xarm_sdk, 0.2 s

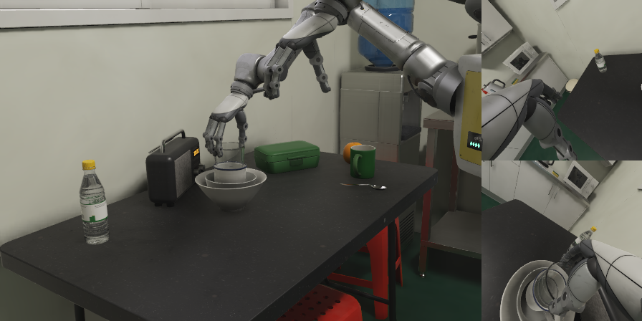R 599 -442 176, 0 0 -100, 94 34 0, 75, tips 11 5 134, 25 95 135, 7 97 135, -11 93 132. L 589 -91 374, 0 0 -100, -100 0 0, 104, tips 9 10 133, 25 -112 135, 6 -113 135, -11 -113 131. Camera 1086 795 509, -37 -89 -27, -92 39 -3
right.set_servo_cartesian([599.4, -442.1, 176.2, -179.9, -0.1, 109.7])
right.set_gripper_position(616)
right.move_thumb(11.0, 4.5, 134.2)
right.move_index(24.6, 94.6, 135.4)
right.move_middle(7.0, 97.1, 135.2)
right.move_ring(-10.9, 92.6, 131.6)
left.set_servo_cartesian([588.7, -91.5, 373.9, 179.9, 0.2, -90.0])
left.set_gripper_position(850)
left.move_thumb(8.8, 9.9, 133.1)
left.move_index(24.9, -112.5, 134.8)
left.move_middle(6.5, -112.6, 135.3)
left.move_ring(-11.4, -113.3, 131.3)

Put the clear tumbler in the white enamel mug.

right.set_servo_cartesian([599.6, -441.4, 174.0, -179.9, 0.0, 109.8])
right.set_gripper_position(496)
right.move_thumb(10.0, 25.5, 133.2)
right.move_index(23.0, 83.4, 135.3)
right.move_middle(6.5, 90.8, 135.1)
right.move_ring(-11.1, 90.4, 131.5)
left.set_servo_cartesian([588.5, -90.7, 374.1, 179.9, 0.1, -90.0])
